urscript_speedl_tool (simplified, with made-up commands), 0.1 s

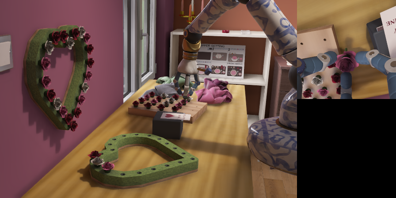R 160 386 1497, -8 99 7, -90 -4 -43, 31, tips 0 -24 146, 20 12 146, -20 11 146. Base. Camera 529, 0 27 96, 100 -1 0

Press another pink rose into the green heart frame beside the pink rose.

speedl(in_tool([0.145, 0.190, -0.006, -0.08, 0.02, -0.42]), a=5)
rq_move(225)
set_thumb([0.000, 0.000, 0.000])
set_index([0.000, 0.000, 0.000])
set_middle([0.000, 0.000, 0.000])
set_base([0.000, 0.000, 0.00])
